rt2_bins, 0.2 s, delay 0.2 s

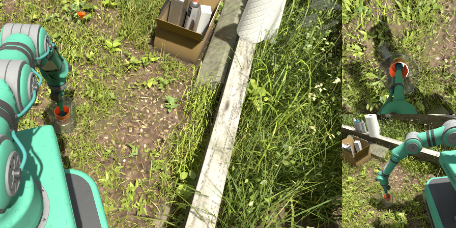R 222 590 75, -1 -1 -100, 87 -50 -1, 0. Camera 199 -277 1257, 34 51 -79, 92 -37 15

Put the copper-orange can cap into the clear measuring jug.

0 128 129 122 128 128 128 255
